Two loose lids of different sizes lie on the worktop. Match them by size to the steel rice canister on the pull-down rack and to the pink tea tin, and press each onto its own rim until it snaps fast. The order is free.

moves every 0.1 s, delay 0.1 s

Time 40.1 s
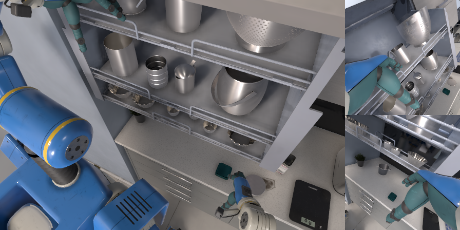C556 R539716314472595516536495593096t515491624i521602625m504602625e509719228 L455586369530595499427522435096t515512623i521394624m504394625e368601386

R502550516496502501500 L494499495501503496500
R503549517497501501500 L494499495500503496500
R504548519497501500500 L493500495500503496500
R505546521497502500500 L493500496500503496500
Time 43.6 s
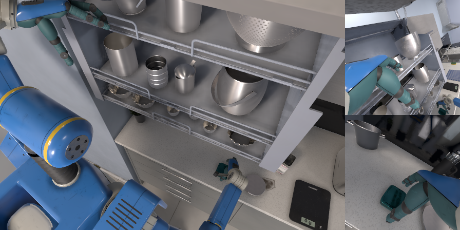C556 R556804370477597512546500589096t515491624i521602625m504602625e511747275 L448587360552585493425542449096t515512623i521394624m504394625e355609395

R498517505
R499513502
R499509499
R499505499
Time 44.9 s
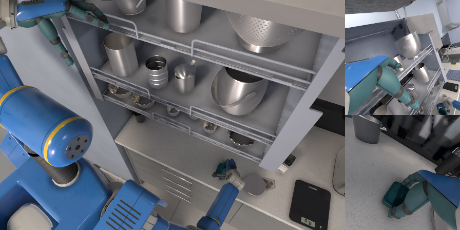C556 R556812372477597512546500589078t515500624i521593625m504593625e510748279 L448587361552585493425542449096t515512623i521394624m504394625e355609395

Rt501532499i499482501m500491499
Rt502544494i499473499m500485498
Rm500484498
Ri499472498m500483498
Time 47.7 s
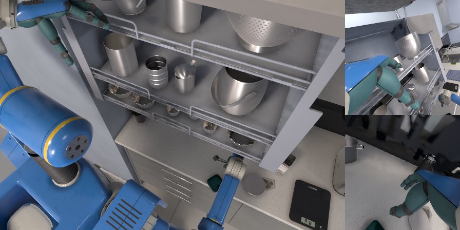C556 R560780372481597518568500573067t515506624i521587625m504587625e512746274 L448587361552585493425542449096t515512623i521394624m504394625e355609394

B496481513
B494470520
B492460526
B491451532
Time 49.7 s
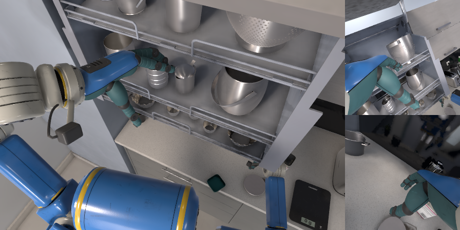C556 R585779373477597510537500593067t515506624i521587625m504587625e576747264 L485587322551585512448542426096t515512623i521394624m504394625e386610320

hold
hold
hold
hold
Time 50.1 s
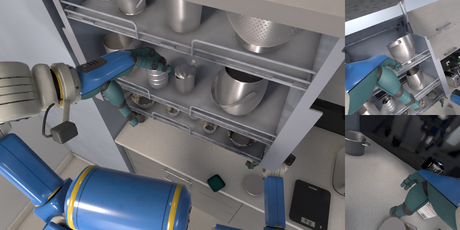C556 R586780372476597510537500593067t515506624i521587625m504587625e577746264 L486587321551585512448542426096t515512623i521394624m504394625e388609320

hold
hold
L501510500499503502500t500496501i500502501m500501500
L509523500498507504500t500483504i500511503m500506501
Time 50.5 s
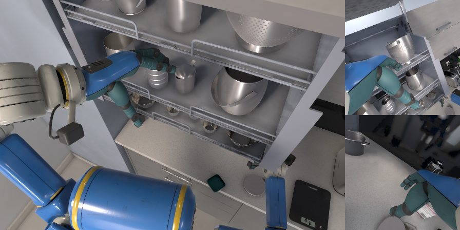C556 R587780372476597510537500593067t515506624i521587625m504587625e577746264 L487587321551585512447542426096t515512623i521394624m504394625e388610321

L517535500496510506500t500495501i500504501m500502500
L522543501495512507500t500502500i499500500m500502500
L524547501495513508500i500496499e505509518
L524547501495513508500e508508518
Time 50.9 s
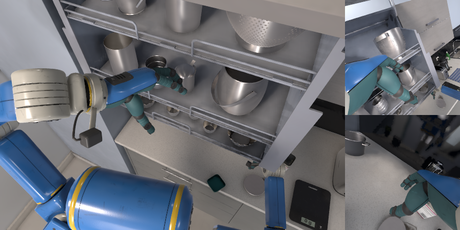C556 R586780372476597510537500593067t515506624i521587625m504587625e577747264 L494604321543590500433532433093t515506625i521398626m504397626e389613328

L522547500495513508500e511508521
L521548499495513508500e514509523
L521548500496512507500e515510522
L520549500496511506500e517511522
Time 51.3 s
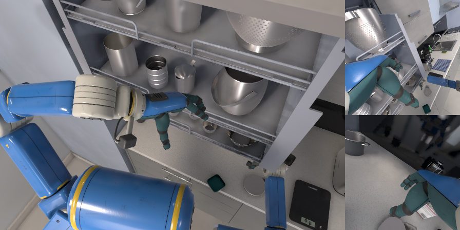C556 R586780372476597510537500593067t515506624i521587625m504587625e577746264 L504625321531594486418519446096t515509624i521398625m504397626e395617337

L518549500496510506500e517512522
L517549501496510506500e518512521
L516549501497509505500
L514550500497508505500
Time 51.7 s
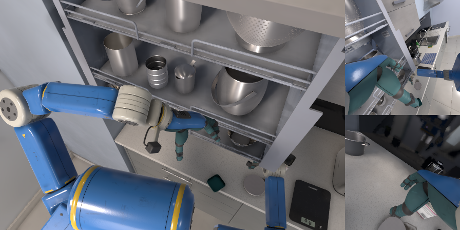C556 R587780372476597510537500593067t515506624i521587625m504587625e577746264 L512647322519595476409508459096t515509624i521398625m504397626e402622346

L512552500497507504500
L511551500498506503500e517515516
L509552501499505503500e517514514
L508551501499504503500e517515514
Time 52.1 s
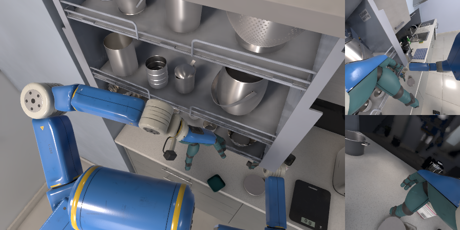C556 R587780372476597510537500593067t515506624i521587625m504587625e577747263 L518670322510595471405501468096t515509624i521398625m504397626e410628354

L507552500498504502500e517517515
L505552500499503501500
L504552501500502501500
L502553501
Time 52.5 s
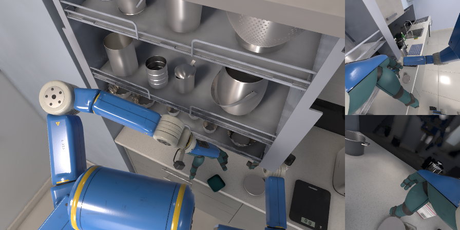C556 R587780372476597510537500593067t515506624i521587625m504587625e577746263 L521693323506595469404497473096t515509624i521398625m504397626e417636360

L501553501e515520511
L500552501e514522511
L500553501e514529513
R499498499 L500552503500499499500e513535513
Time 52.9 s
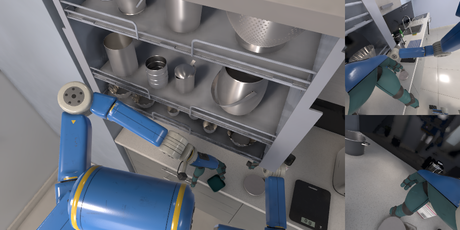C556 R587780372476597510537500593067t515506624i521587625m504587625e577747263 L522717324505595469404496474096t515509624i521398625m504397626e424646365

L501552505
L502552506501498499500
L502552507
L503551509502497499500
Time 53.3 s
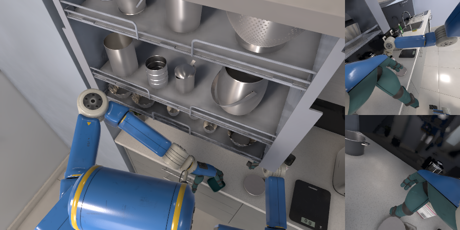C556 R587780372476597510537500593067t515506624i521587625m504587625e577746263 L524740326506595469404497472096t515509624i521398625m504397626e428665370

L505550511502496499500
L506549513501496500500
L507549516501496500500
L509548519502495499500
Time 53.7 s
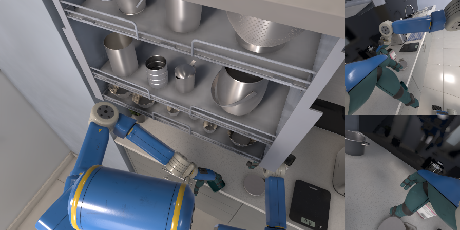C556 R587780372476597510537500593067t515506624i521587625m504587625e577746263 L527762331508595470406498467096t515509624i521398625m504397626e430685370

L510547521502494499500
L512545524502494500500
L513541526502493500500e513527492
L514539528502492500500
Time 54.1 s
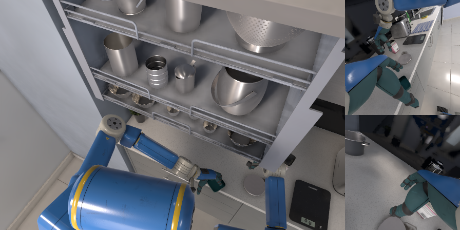C556 R587780372476597510537500593067t515506624i521587625m504587625e577747263 L532783342510596473409498459096t515509624i521398625m504397626e434700367

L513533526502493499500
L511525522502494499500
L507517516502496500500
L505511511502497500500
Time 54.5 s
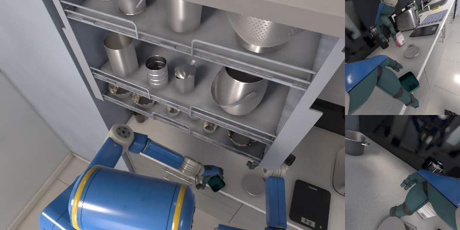C556 R587780372476597510537500593067t515506624i521587625m504587625e577747263 L538796352513596476413500451096t515509624i521398625m504397626e439708363

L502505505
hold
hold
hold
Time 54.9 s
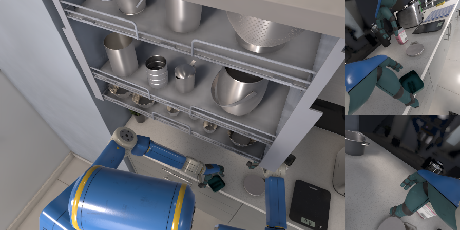C556 R587780372476597510537500593067t515506624i521587625m504587625e577747263 L539799354513597478414500449096t515509624i521398625m504397626e440710362

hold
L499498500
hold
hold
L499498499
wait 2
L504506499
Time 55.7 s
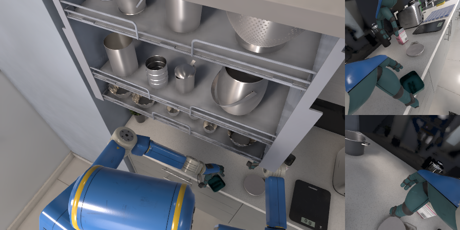C556 R587780372476597510537500593067t515506624i521587625m504587625e577747263 L539799355513597478414500449096t515509624i521398625m504397626e440709362

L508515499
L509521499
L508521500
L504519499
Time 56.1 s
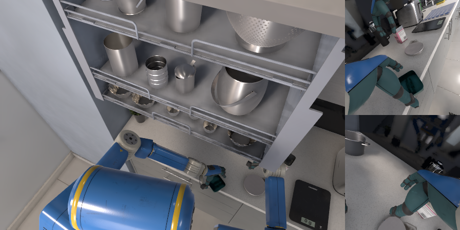C556 R587780372476597510537500593067t515506624i521587625m504587625e577747263 L543806355513597478414500449096t515509624i521398625m504397626e446714358

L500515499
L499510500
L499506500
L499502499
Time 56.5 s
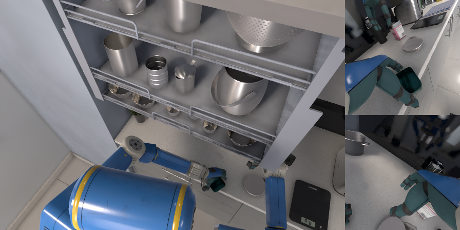C556 R587780372476597510537500593067t515506624i521587625m504587625e577747263 L544812355513597478414500449096t515509624i521398625m504397626e448718356

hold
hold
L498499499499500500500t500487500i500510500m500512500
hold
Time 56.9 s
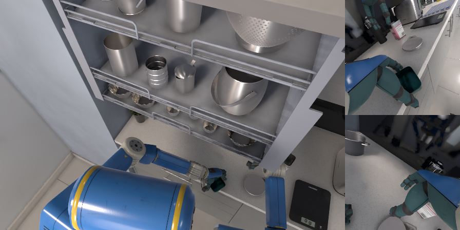C556 R587780372476597510537500593067t515506624i521587625m504587625e577747263 L544813355513597478414500449096t515508624i521398626m504397625e448718356

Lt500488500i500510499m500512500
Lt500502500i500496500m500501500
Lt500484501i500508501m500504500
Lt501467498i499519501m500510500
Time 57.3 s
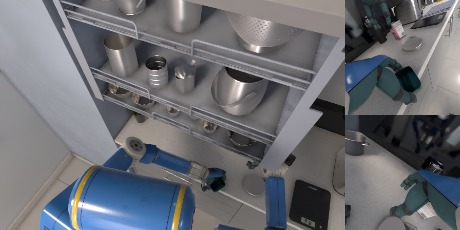C556 R587780372476597510537500593067t515506624i521587625m504587625e577747263 L544813355514596477414500449080t516500624i521404626m504406625e448718356

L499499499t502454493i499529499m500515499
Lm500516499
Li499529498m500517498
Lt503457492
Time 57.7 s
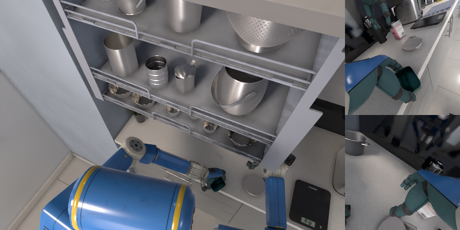C556 R587780372476597510537500593067t515506624i521587625m504587625e577747263 L544813355513596477414500449075t515497625i521407626m504406625e448718356

hold
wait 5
R498497499502499501500t500488500i500512500m500512500 L501489507497498498500
R497497498504498503500t500484499i500517500m500517500 L503480514493496497500
R496496497506496505500 L505475518488494495500
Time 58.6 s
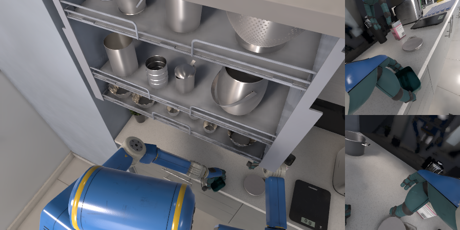C556 R586779372475596511537499593079t515500625i521594626m504594626e577747262 L544810357516595475415500447075t515497625i520407626m504406625e448714358

R495496497508495507500 L505475517485494494500
R495496496508495507500 L504477516484493493500
R495496496508495507500 L503481513485492493500
R495496496508495507500 L500484511485492493500e517481498
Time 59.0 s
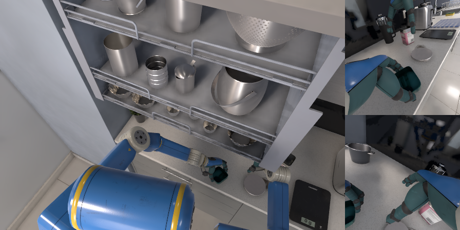C556 R584778371465592519530492595096t515490623i521604625m504604625e576747258 L547801364527586457420495440075t515497625i520407626m504406625e458699360

R494496496508495507500 L499486509484492493500e506496499
R493495498508495507500 L498490506484493493500e498505499
R493496498508495507500 L497492505484493493500e494512500
R494496497508495507500 L497493505484492492500e491515500
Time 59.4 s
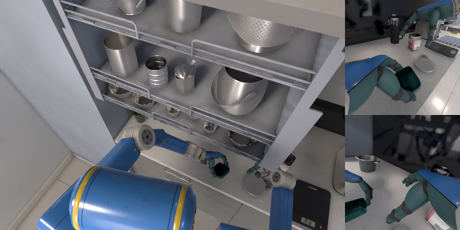C556 R582777371454584527524483595096t515490623i521604625m504604625e575748256 L548795367541571442426488433075t515497625i520407626m504406625e457699360

R494496497508495507500 L498493504484492492500e490517499
R495496497508495507500 L498493504484493493500e490517498
R495496497508495507500 L498493503484493493500
R494496497508494507500 L498493503484492493500
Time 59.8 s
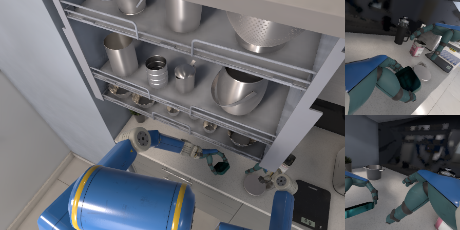C556 R580776370443575533520474595096t515490623i521604625m504604625e572750255 L548792369554551433432479429075t515497625i520407626m504406625e453706360

R494496497509494507500 L499493504484492492500
R494496497509495507500 L499493504484493492500
R494497498508495507500 L498494503485493493500
R495496498507495507500 L498494502485492493500
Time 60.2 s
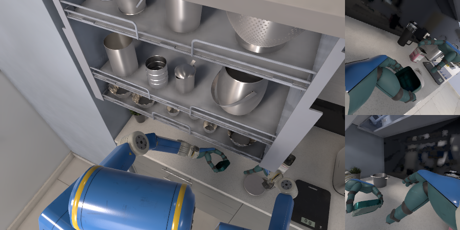C556 R578774369433564537515464592096t515490623i521604625m504604625e569752258 L549789371566527430437469428075t515497625i520407626m504406625e451712358

R495496497508495507500 L499493503484492493500
R494497497508495507500 L499493503484493493500
R494497498508495507500 L499493502484493492500
R494496498508495507500 L499493501485493492500
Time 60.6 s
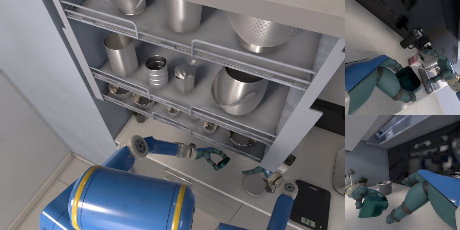C556 R575773369424552538513455588096t515490623i521604625m504604625e566753262 L549786373575504434442459430075t515497625i520407626m504406625e450717356

R494496497508495507500 L499493502485493493500
R494496498508495507500 L499493502484492493500
R494497498508495507500 L499493501484492493500
R494497498507494507500 L498493502485493493500
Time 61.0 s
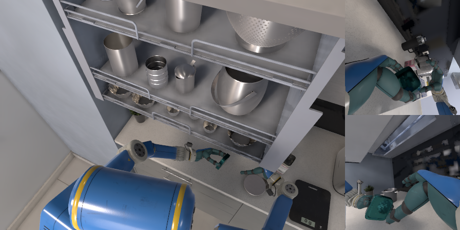C556 R573771368416539537512446583096t515490623i521604625m504604625e564754267 L550783374581481445444449435075t515497625i520407626m504406625e448722353

R494496498508494507500 L499492502484493492500
R494496498508495506500 L500493501484493493500
R494497498508495506500 L500493501484493493500
R494497498507496506500 L499493501487493494500
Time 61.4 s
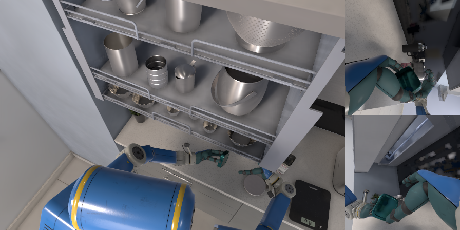C556 R571770367410526534511437577096t515490623i521604625m504604625e564753273 L550779376583461461445440442075t515497625i520407626m504406625e447726351

R495497498505496505500 L499494500489495495500
R496497498504497503500 L499495500492496496500
R497498499502498502500 L499497499495497497500
R498498499501499501500
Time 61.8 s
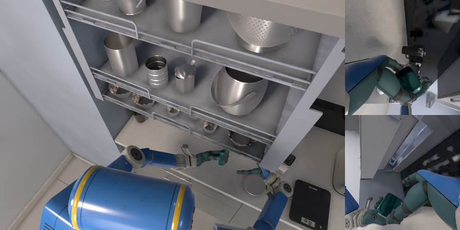C556 R569769367407517532512432573096t515490623i521604625m504604625e564752277 L550777377583450474445436447075t515497625i520407626m504406625e446728350

L499497499499500500500
hold
L498498499
R496499500
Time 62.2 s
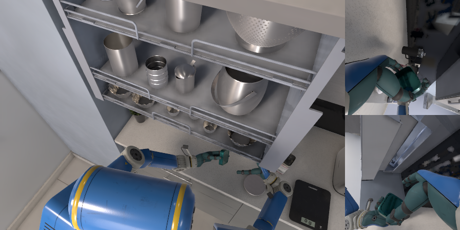C556 R569769367406517531512432572096t515490623i521604625m504604625e564752277 L550777377583450475445435448075t515497625i520407626m504406625e445727350

R489503504
R480507509500500501500
R474509512
R471510514
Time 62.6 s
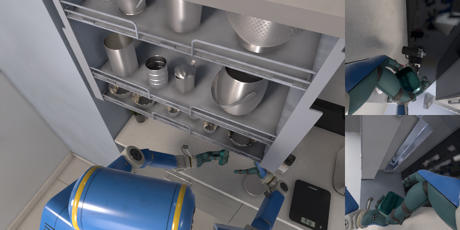C556 R564772369406516531513432572096t515490623i521604625m504604625e561752280 L550777377583450475445435448075t515497625i520407626m504406625e445727350

R475508512
R481505509
R487503505
R492501503
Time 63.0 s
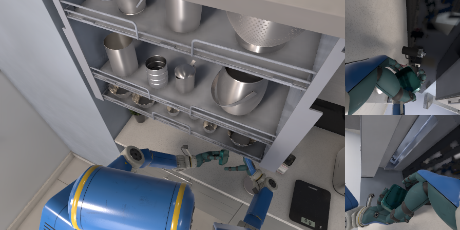C556 R555775374406515531513432572096t515490623i521604625m504604625e557753283 L550777377583450475445435448075t515497625i520407626m504406625e445727350

R496500501
hold
hold
R498498499
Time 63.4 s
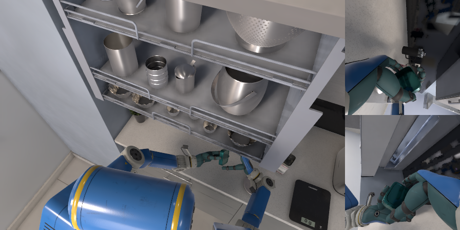C556 R554776375406516531513432572096t515490623i521604625m504604625e556753283 L550777377583450475445435448075t515497625i520407626m504406625e445727350

Rt500508501i500494501m500494500
Rt500515501i500486501m500488500
Ri500487500m500488500 Lt502457492i501528499m500516499
Rt500506500i500491500m500489500
Rt500509501i500498501m501500500
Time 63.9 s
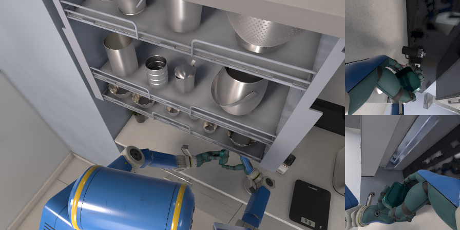C556 R553776375406516531513432572078t515500624i521593625m504593625e556753283 L550777377583450475445435448075t515497625i522407626m504406625e445727350

Rt502526500i500487502m500496500
Rt503543496i499477500m500490499
R499498499t503542495i499474499m500487499 Lt502459493i499527499
Rt503543493i499471498m500484499
hold
Rt504543493
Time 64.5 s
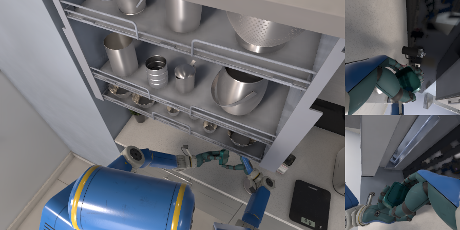C556 R554776375406516531513432572075t515503625i521592626m504593625e556753283 L550777377583450475445435448075t515497625i522407626m504406625e445727350

Lt503460494i499526499m500515499
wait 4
Lt501479499i500513501m500508500
Lt499500500i500501500m500501500
Lt500502500i500498500m500498500
Lt500504500i500496500m500496500
Lt500511499i500491499m500490500
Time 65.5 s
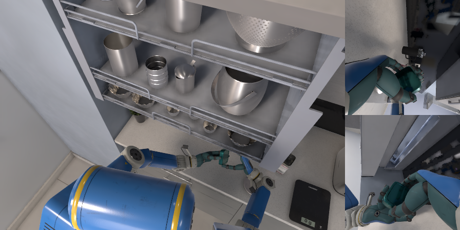C556 R554776375406516531513432572075t515503625i521593626m504593625e556753283 L550777377583450475445435448080t516500624i521405626m504405625e445727350

Lt500515497i500490498m500489500
Lt500511498i500493499
Lt500504499m500497500
hold
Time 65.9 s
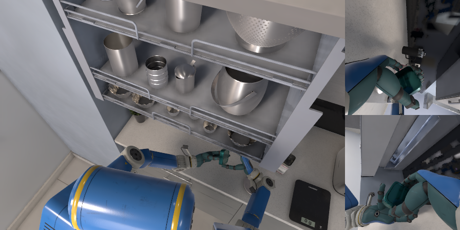C556 R554776375406516531513432572075t516503625i521593626m504593625e556753283 L550777377583450475445435448096t516514622i522394624m504393625e445727350

hold
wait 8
R506495495498503498500 L490501504
R514492490494505496500t502543493 L480504508
R521490485491508494500 L469506510
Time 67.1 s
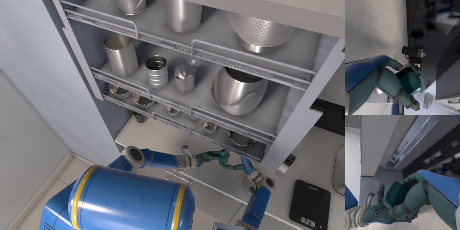C556 R556776374407518533513434574075t516503625i521593626m504593625e556755278 L548778379583450475445435448096t515513623i522394624m504393625e443728351

R523490483489510493500 L463504509
R525493483488511493500e509502463 L457503507
R523496486488511493500e510499468 L456500504
R523498487487511493500 L456499503499501500500
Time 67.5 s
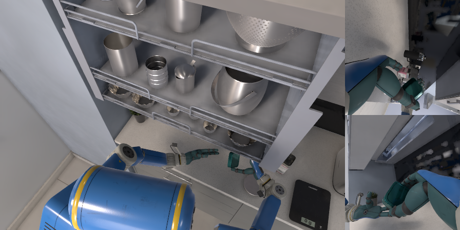C556 R567773368415534541518446582075t515503625i521593626m504593625e559756262 L532780382583450475445435448096t515513623i522394624m504393625e432726355

R522499487487510493500 L457499503
R521500487488510492500 L456498503
R521500487488511492500 L456498502
R521500487487511492500 L457498502
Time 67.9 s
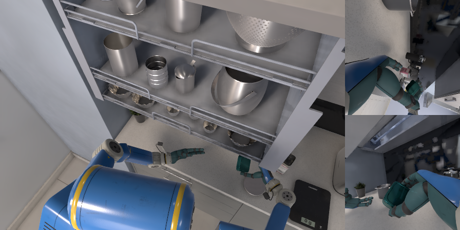C556 R577775363427551546526459587075t515503625i521593626m504593625e563755250 L514780384583450475445434449096t515513623i522394624m504393625e418722358

R522499488487511493500 L457499502
R522500488488511493500 L456498502500501499500
R521500488488510492500 L457498503
R521500488487510492500 L457499503e481492500
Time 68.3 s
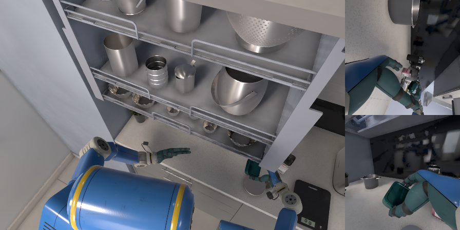C556 R588776358441567545537473589075t515503625i521593626m504593625e569750242 L495780385582449475444434449096t515513623i522394624m504393625e407719358

R522500489487511492500 L456499503499500500500
R522500489487511493500 L457498503
R521500489487511493500 L456498502
R521500488488510492500 L457499502500501500500
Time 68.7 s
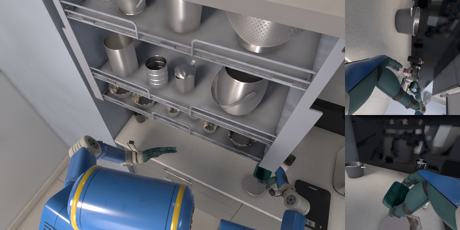C556 R598777353456581539549485586075t515503625i521593626m504593625e575746237 L477780386583449475444434450096t515513623i522394624m504393625e399716357

R521500488488510492500 L457499503
R521501489487511493500 L458498502
R521501490487511493500 L458498502
R519500491489509493500 L463499502499500499500
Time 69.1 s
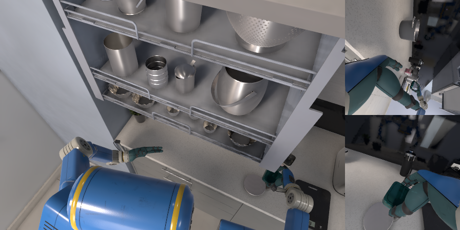C556 R608778348471591528561495579075t515503625i521593626m504593625e578744238 L459780388583450475444433450096t515513623i522394624m504393625e391715355

R516499492491507494500 L470499502
R511499494494505496500 L479499501
R507500496496504497500 L485499500
R503500497 L492498499
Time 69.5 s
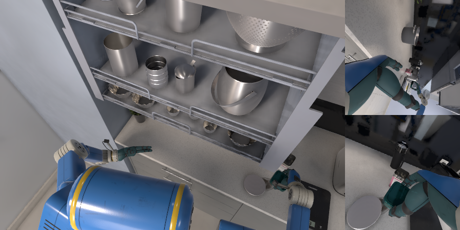C556 R615779345480596520568499573075t515503625i521593626m504593625e579743240 L447780389582449475444433451096t515513623i522394624m504393625e389716353

hold
R500498499499500500500
Rt501542493
R500499499500500500500
